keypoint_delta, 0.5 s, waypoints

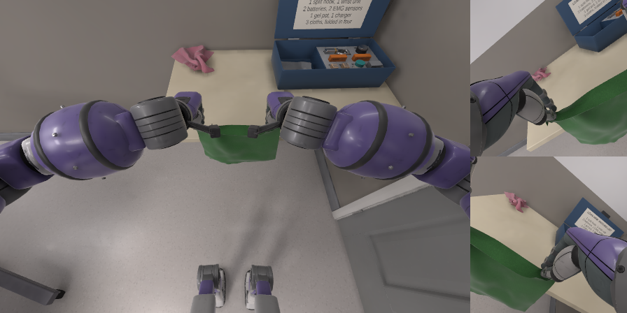R 98 382 331, 0 97 22, 0 -22 97, 0, tips 15 37 125, 21 49 125, 5 51 125, -13 47 122. L -101 382 331, 0 97 23, 0 23 -97, 0, tips 16 -38 125, 22 -50 126, 4 -49 125, -12 -47 122. Base. Head 0 60. Camera 1287, 0 87 50, 100 0 0

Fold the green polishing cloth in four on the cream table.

R501548550498501488498503488t502521492i499491496m500494497r500500500 L500549551500501487500503487t501480492i497512495m501504498r500500500 B500500500
